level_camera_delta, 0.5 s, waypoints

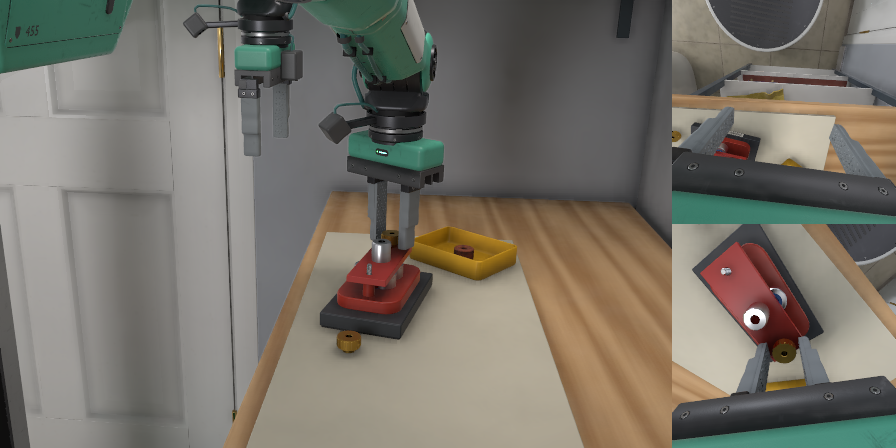R 72 297 863, 0 100 1, -73 0 68, 34. L -89 201 974, 0 100 0, 23 0 97, 110. Camera 382, 0 31 95, 100 -1 0

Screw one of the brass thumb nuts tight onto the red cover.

R499500501500498500466 L500500500500500500500
